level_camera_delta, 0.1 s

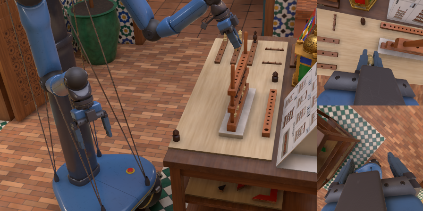R -295 923 1202, 16 96 -25, -84 0 -54, 94. L 256 836 1673, 43 89 -14, -31 0 -95, 17. Base. Camera 1890, -5 55 83, 100 8 0

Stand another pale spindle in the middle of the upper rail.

R500500500 L480484451501500502483 B500500500
